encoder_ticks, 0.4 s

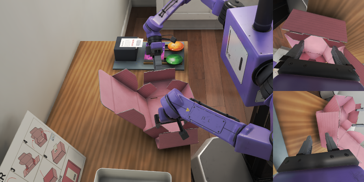R joints 105 77 63 122 -36 -59 38, 413 -165 67, 0 72 -69, -5 69 72, 46. L joints 120 70 61 123 -41 -78 -20, 415 186 102, -2 -43 -90, 100 4 -4, 93. Torso joints 656. Base. Camera 555 937 980, -2 -73 -68, -99 9 -7
3245,2926,2768,3439,1634,1379,2483,46,3413,2848,2740,3445,1579,1157,1816,93,656,0,0,2048

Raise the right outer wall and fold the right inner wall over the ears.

3245,2922,2769,3436,1637,1377,2485,46,3416,2864,2720,3473,1607,1134,1841,94,655,0,0,2048
